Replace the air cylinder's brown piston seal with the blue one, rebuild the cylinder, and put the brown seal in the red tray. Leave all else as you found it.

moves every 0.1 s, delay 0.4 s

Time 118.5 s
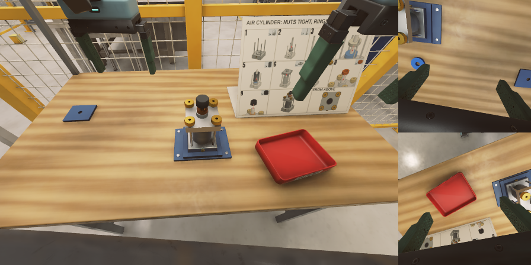C552 R555534290500600501400500506110e623503259 L463547329500600500400500504110e404507282

hold
R500498500e500503504 L500498500e500503502
R500492499e499508511 L500492500e499507505
R500486500e498508515 L500485500e500506507
R500480500501500500500e496502514 L500479500501500500500e501500506
R500475499e494497512 L500474500e503495505
R500472499e493493511 L500472499e505492504
R500475500e494488506 L500475499e504489502
R499477500e496482501 L500477500e504487501
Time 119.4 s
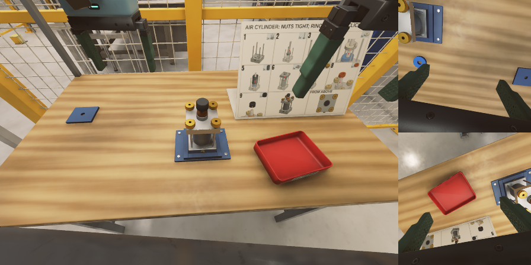C552 R556534291499600501400499506110e622510266 L463546330500600501400500504110e404514286

R500479499501500500500e498479497 L500478500501500500500e504486500
R500479499e499479496 L500478500e503486499
R500480499e499479496 L500479499e504486499
R500478500e498477495 L500478500e505484498
R500478500e498477495 L500478500e506484497
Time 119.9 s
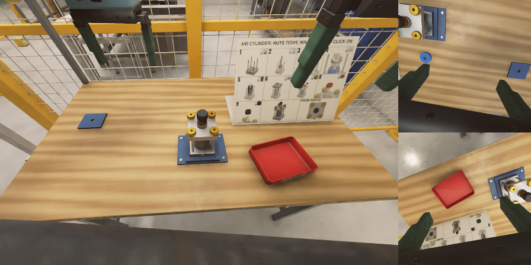C552 R556532295499600502400499506110e620515272 L464544334500600501400500505110e407520291

R500479500e497478494 L500479500e505485496
R500481500e497480494 L500482500e506486496
R500485501e498482494 L501487501e507487495
R500491502499500500500e498484492 L501492502499500500500e505486493
R500499503498500500500 L500501502
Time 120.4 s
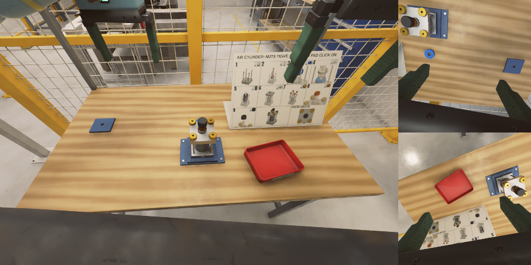C552 R556534302499600503400499506110e619518277 L464546341500600502400500505110e410526297

R500503502 L500505501499500500500
hold
hold
L500496499
hold
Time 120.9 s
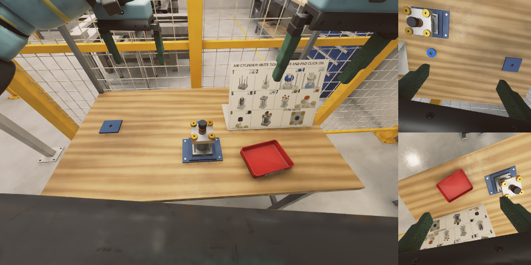C552 R556541310499600500400499506110e619521281 L464554349500600499400500504110e412531302

B499497504
B497490514
B494481525
B492475532
B492474533
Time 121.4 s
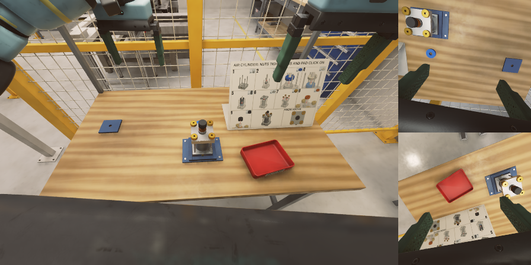C552 R557540310499600501400499506110e619521281 L464552348500600500400500504110e413530302

B493477530
B495483522
B498492511
hold
hold
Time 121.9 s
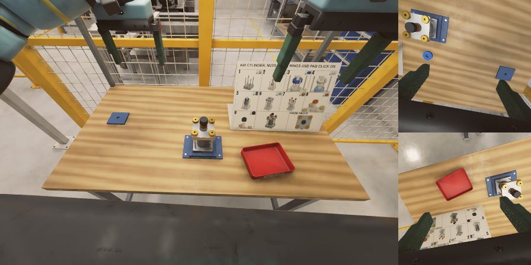C552 R556540310499600501400499506110e618521281 L464552348500600500400500504110e412530302

hold
hold
hold
hold
hold
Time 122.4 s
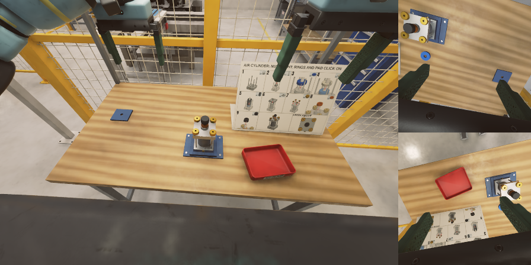C552 R557540310499600501400499506110e619521281 L464552348500600500400500504110e413530302

hold
R500500500 L500500500
L501501501501501500500
L503503503502502499500
L504504505503502498500
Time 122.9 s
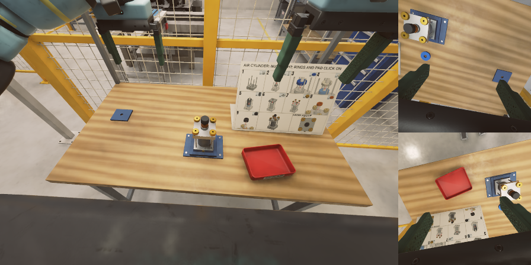C552 R556540310499600501400499506110e619521281 L464552348500600500400500504110e413530302

L505504508505503498500
L507505509506504497500
L509507510507505497500
L510508513509507497500
L511507514510508496500
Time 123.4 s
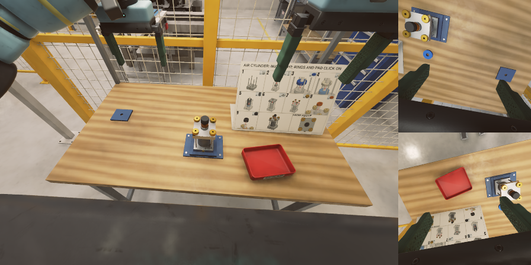C552 R556540310499600501400499506110e619521281 L466554351502600505400502508110e412531302

L513507515512509495500
L514507516513510495500
L516505516514511496500
L518504517516512496500
L520503517518513495500e493509498
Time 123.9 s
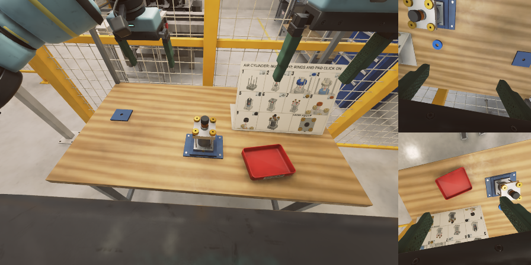C552 R556540310499600501400499506110e619521281 L472558358511597522403506522110e411535302

L521500515519514495500
L522497514521515496500
L523493513523516496500
L523489512524516496500
L520482511527515497500
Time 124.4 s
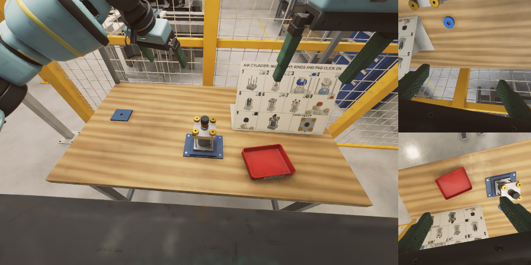C552 R556540309499600501400499506110e619521281 L482560367526585546412502547110e408541301

L517475511530513497500
L512469510532510498500e490507494
L507464507532508498500e488503493
L504461503531507498500e488503493
L503461498530507499500e489504494
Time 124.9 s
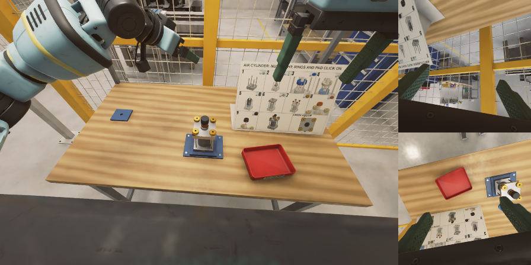C552 R556539309499600501400499506110e619521281 L494552374547554570428478566110e404548300

L503460492530508501500e489502494
L505462485530509502500e489502493
L507465478530510503500e490502493
L508471471530511505500e490502493
L510479466529512507500e489503493
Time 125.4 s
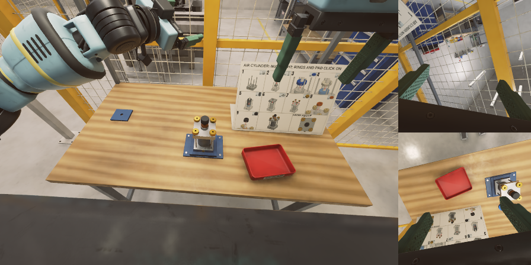C552 R556540309499600501400499506110e619521281 L497531374559507580437442552110e399549296

L511485462528513509500e490502493
L512491459528513511500e490502492
L511500457527513513500e491502492
L511509456525513515500
L509517458524513517500
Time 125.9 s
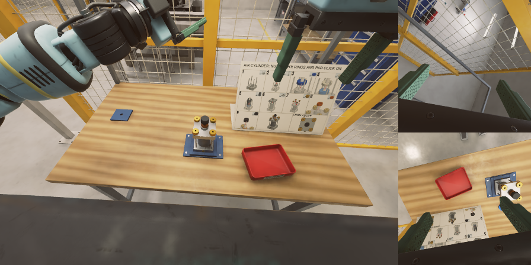C552 R556539309499600501400499506110e619521281 L502516358577476559455414522110e393549292

L507523460524512518500
L505529463522511519500e492503493
L502534466521511520500
L499540471521510522500e491502492
L495541476519508522500e492500492
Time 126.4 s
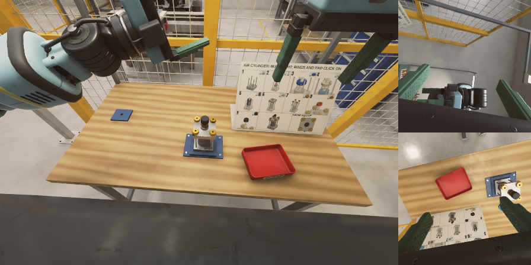C552 R556540310499600501400499506110e619521281 L507523334594481527485402484110e387550288

L492542482518506522500e492500493
L488542487517505522500e493500493
L485541492515504522500e493500493
L483538496514503521500e494499493
L481538499513502521500e494500494
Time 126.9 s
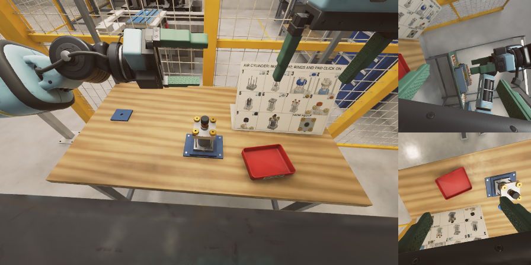C552 R556540310499600501400499506110e619521281 L506544319598515510518416449110e383550284

L479534502513500520500e495500494
L478530505512499519500e495500494
L477525507511499518500e495499494
L477523508510498516500e496499495
L478520509510497515500e496500495
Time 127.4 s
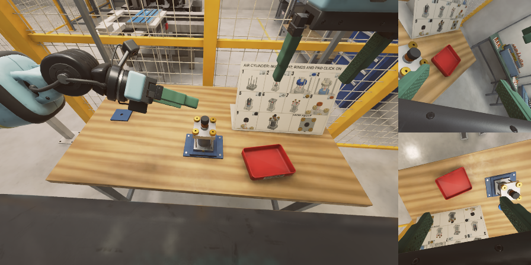C552 R556540310499600501400499506110e619521281 L496565317586550514544445429110e379551280

L479516509509497514500e496500496
L480512508508498512500e497499496
L481512508507497511500e497500496
L483507508507497510500e498499497
L485506507505498508500
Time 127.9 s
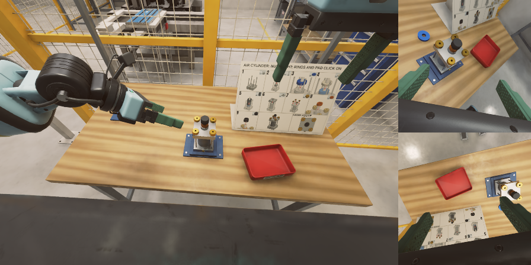C552 R556539310499600501400499506110e619521281 L484577322566569529559476423110e377551277

L487506506504498507500
L490503505503498506500
L493502503503498504500
L495501502502499502500
hold
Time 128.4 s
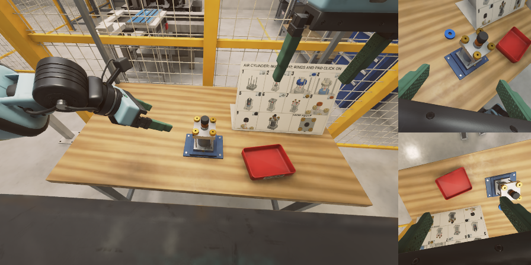C552 R556540310499600501400499506110e619521281 L474581326552575540565495424110e375550275

hold
hold
R490510506500500500460e497496501 L506512495501500499460
R480521512500500500460e491490503 L512526489503500497460
R473528517500500500460e487488505 L516535486505499494460
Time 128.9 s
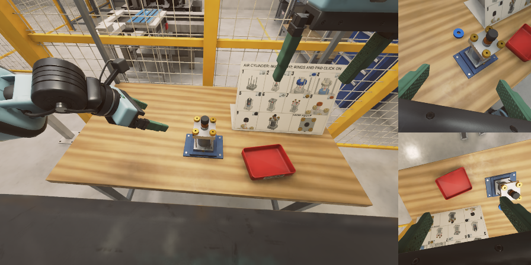C552 R556540310499600501400499506110e619521281 L472582327548576543566500425110e375550274

R469531519500500500460e481491510 L518538486507499492460
R468534519500500500473e476502517 L519540487508500491460
R470532519 L518539489508500491470
R477524515 L514529493506500493500
R485516509 L509519498504500495500
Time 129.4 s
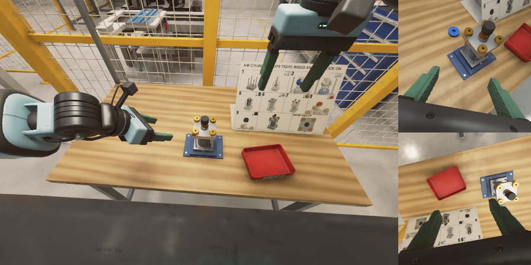C552 R545551316500600500400500506063e613516284 L479596321553569548567500426065e375559273

R489511506 L507514500503500497500
R490511506 L506515499503500497500
R489512507 L507515499503500497500e505524490
R487514508 L509516501503500497500e509538482
R481520512 L515520507503500497500e519553477
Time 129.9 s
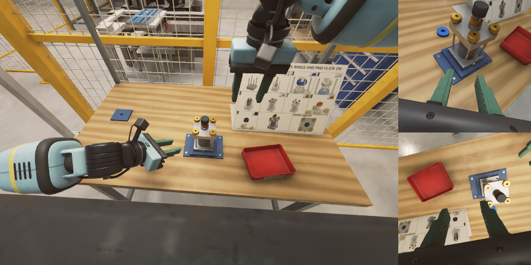C552 R534563324500600501400500506050e603521291 L486611318561558555567500426035e378574270

R474527516500500500500 L520524513503500497500e529558476
R470532519 L521519517e532546485
R469532520500500500500 L519510518e528528499
R474527516 L513503511e517512504
R480522512 L505501503e506504502
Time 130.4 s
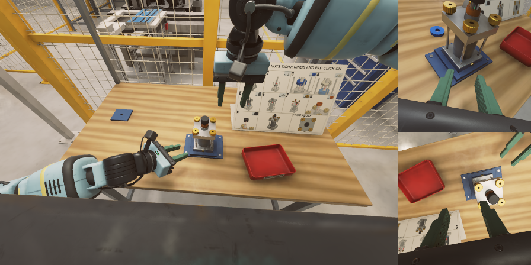C552 R524573329500600500400500506050e594526296 L493622320564551557566500425035e386596260

R488511507 Le501500501
hold
hold
hold
R498514504 L501501507
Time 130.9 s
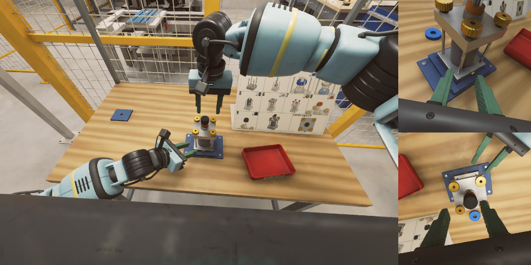C552 R512586337500600500400500506050e580532301 L499625325564551558567500425035e394603260

R496527507 L502501513
R497530505 L508501516
R499524502501500500500 L514500515
R500515500 L511500509
hold
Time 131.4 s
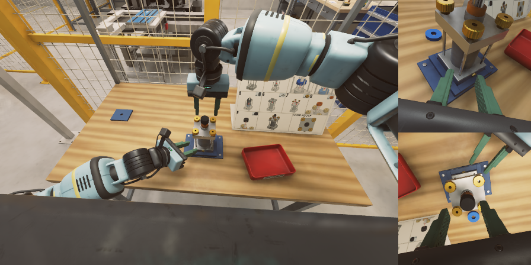C552 R511592339500600500400500506050e579536302 L499625328564550558567500425035e395603262

hold
R499500500500500500460 L499500499499500500464
R500500500500500500460
R500500500500500500460
R500500500500500500467
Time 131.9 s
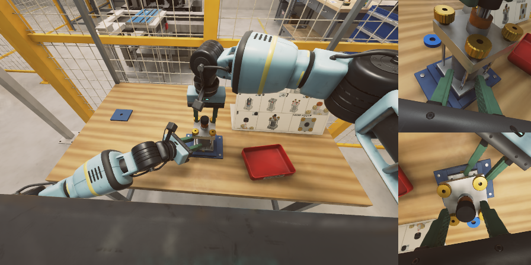C552 R511599339500600501400500506050e578539302 L503625332564550558566501425035e399604266

hold
hold
hold
hold
R500487500 L500501500
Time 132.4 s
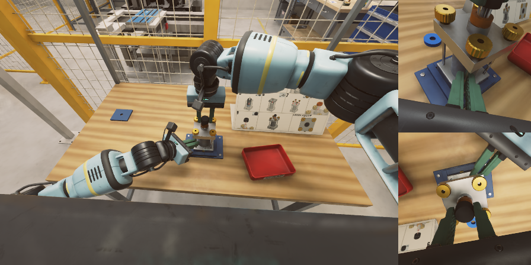C552 R511599339500600501400500506029e578539302 L503625332564551557566500425005e399604266

R500476500 L500502500
R500471500
R500475500
R500483500
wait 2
R500501501
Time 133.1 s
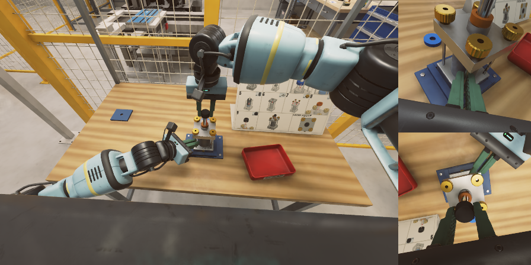C552 R511589339500600501400500506029e578534301 L503625332564551557566500425005e399604266

L500502500500499500531
hold
hold
hold
R502501498500501500500 L498500499
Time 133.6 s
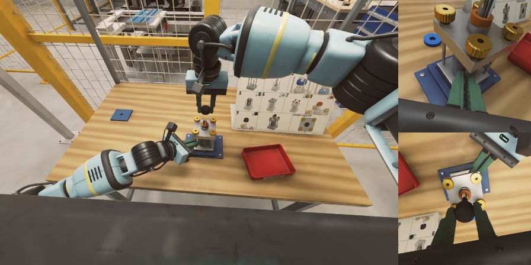C552 R511587339500600501400500506029e578533301 L503625332564551558567500426011e400604265

R511505488500507500500e517497497 L489498491
R522510476500514500500 L478495482500501500520
R529517468500524501500 L467492480499501501500e466479485
R531524465500534501500 L459490484497500503500e461469487
R531530467499543500500 L454489495495500506500e463461493
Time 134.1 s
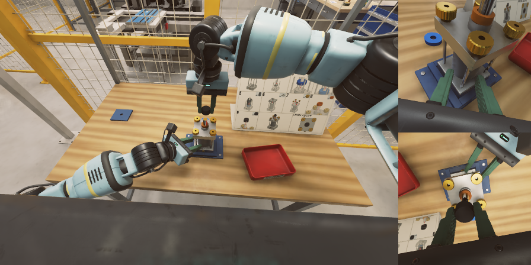C552 R513588337500600501401500510029e581533300 L501625330564551558567500426036e398604263

R529534469499548500500 L451489505493500508500e466455499
R526537471499550500500 L450488511492500509500e471453502
R524541473499549500500 L451488514491500510500
R521543476500545500500 L452487516492500510500
R518547480500539500500 L454488516493500508500
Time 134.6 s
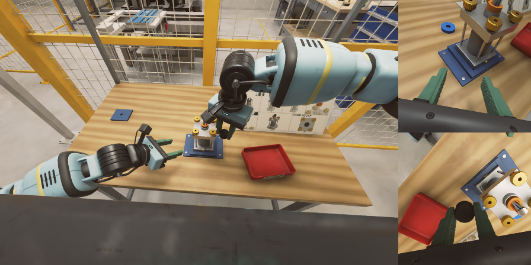C552 R529602320500600501429499571029e602536295 L478619325560560554567500426056e378587258

R513549485500529500500 L461490514494500506500
R509547490500519500500 L471492511496500504500
R504538496500509500500 L485496506498500502500
R501527499 L495499502499500501500
R500514500501500500500
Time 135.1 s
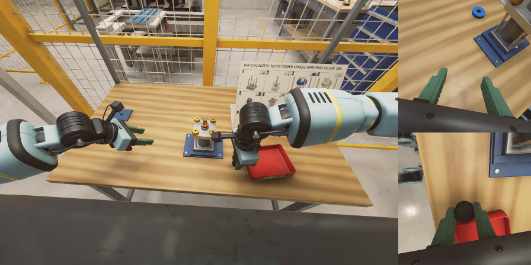C552 R540627307500600501499499600029e612550290 L452612333549575544567500426056e369568257

hold
R500500500
hold
R500500500500500500511
hold
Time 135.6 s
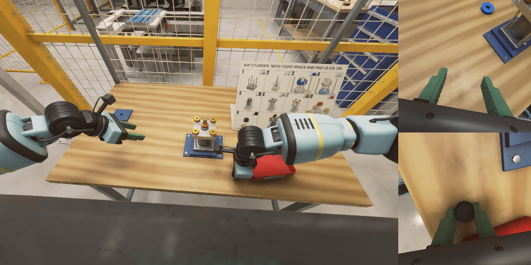C552 R541640306500600501507499600029e611557290 L448611334547577543567500426056e368566256

hold
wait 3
R500486500500503500500e501490500
R500472501500507500493e503482500
R497464504500513500500
R494462506499518500500
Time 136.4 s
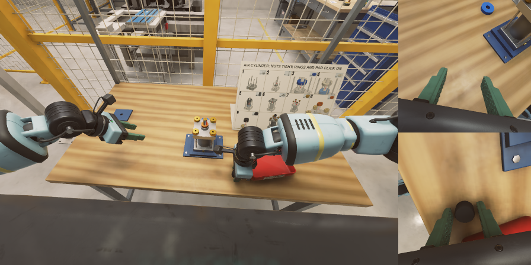C552 R541640306500600501507499600040e611558290 L449611334547577543567500426056e368566256

R489458511500522500500
R485459516500526500500
R483462519500529500500
R481463520500532500500e481480510
R480464521500533500500e478479510
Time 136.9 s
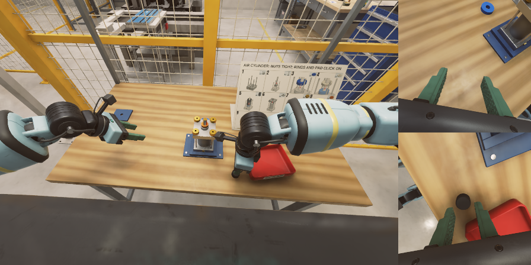C552 R539623309500600501530499595033e611548291 L449612334547577543567500426056e368567257

R479464523500534500500e477481509
R478466523500534500500e475482508
R478470523500533500500e474484508
R479485522500530500500e474492508
R483505519500527500500e478502507
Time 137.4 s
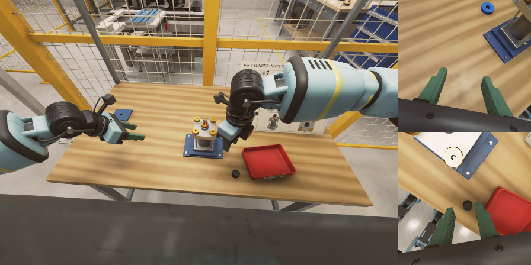C552 R529601319500600501578499562033e601537296 L449611334547577543567500426056e368566256

R490524511501524500500
R497536503501520500500
R500534500500514501500
R500524500500508501500
R501513500500504500500
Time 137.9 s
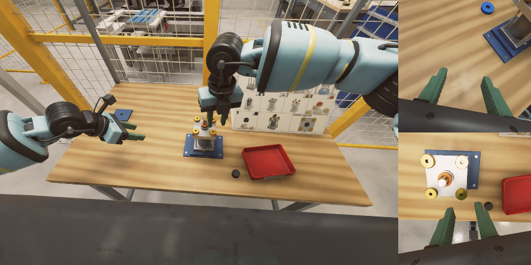C552 R518594331500600501600500509033e589535300 L449612335547577543567500426056e368566256

hold
R500500500
hold
hold
hold
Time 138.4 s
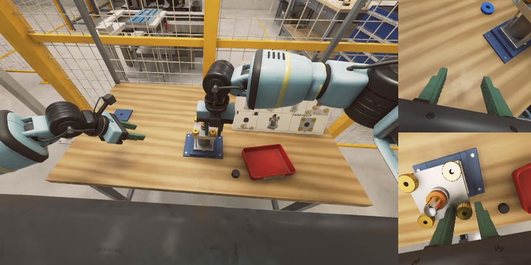C552 R518608331500600501599500489033e588541300 L449612334547577543567500426056e368567256

R499500501501500500467
hold
R500500500500500500500
hold
R500500500500496500500
R500500500500479500500
R500500500500460500500
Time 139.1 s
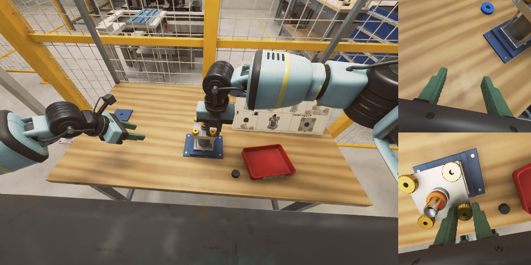C552 R518608331500600501599500489024e588541300 L449612335547577543567500426056e368567257

R500500500500451500500
R500500500500449500500
R500500500500450500500
R500500500500450500500e499498500
R500500500500450499500
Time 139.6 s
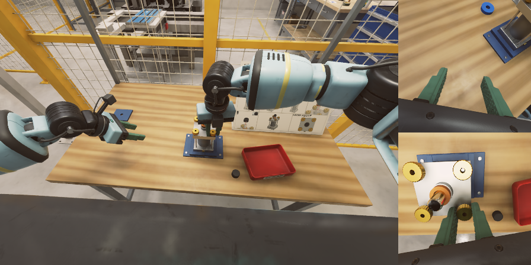C552 R518608331500600501595500530024e588542300 L449612335547577543567500426056e368567257

R500500500500450499500
R500500500500450500500
R500500500500449500500
R500500500500449500500
R500500500500450500500
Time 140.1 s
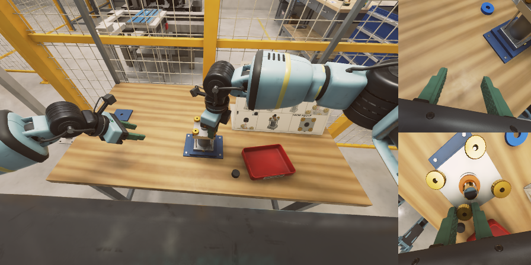C552 R518608331499600501530499595024e588542300 L449612335547577543567500426056e368567257

R500500500500450499500
R500500500500450499500
R500500500500450500500e499497500
R500500500500450500500
R500500500500450499500
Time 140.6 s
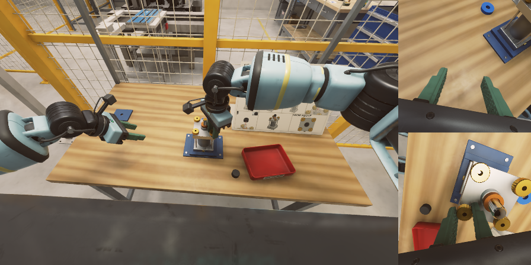C552 R518608331500600501439499579024e588544300 L449612335547577543567500426056e368567257

R500500500500450499500
R500500500500449500500
R500500500500449499500
R500500500500450499500
R500500500500454500500
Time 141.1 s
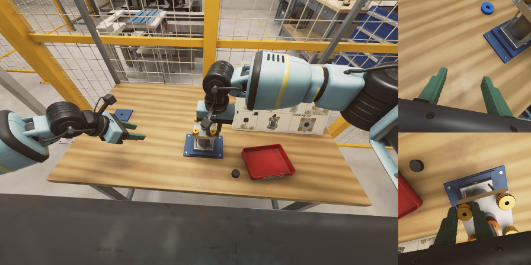C552 R518608331500600501400500495024e588544300 L449612335547577543567500426056e368567257

R500500500500471500500
hold
hold
hold
R500500500500523500510
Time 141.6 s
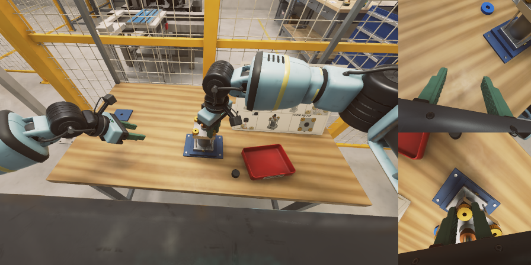C552 R518608331500600501442501419024e588545300 L449612335547577543567500426056e368567257

R500500500500546500505e499496501
R500500500500554500500
R500500500500555500500
R500499500500555500500
R500500500500555500500
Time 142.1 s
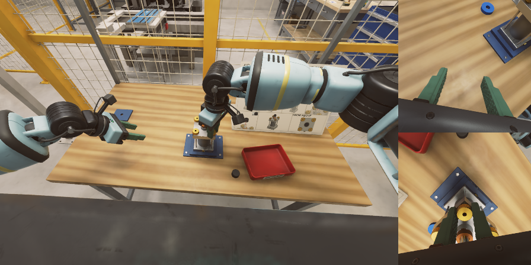C552 R518608331500600501426500433032e588544300 L449612335547577543567500426056e368567257

R500500500500555500500
R500500500500555500500
R500500500500554500500e500496500
R500500500500554500500
R500500500500555500500
